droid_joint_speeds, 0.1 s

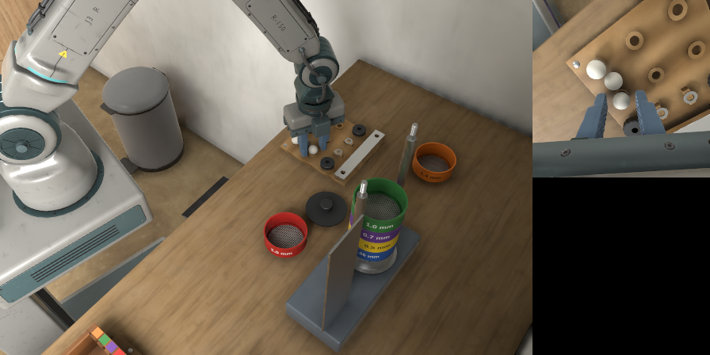R joints 18 41 -5 108 6 31 -99, 517 -184 29, 0 0 -100, 95 -30 0, 32. Torso joints 522. Base. Camera 58 -698 822, 33 51 -79, 80 -60 -5

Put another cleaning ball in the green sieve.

[0.01, 0.01, 0.00, -0.01, 0.00, 0.01, 0.00, 0.86, 0.000, 0.000, 0.000, 0.00]
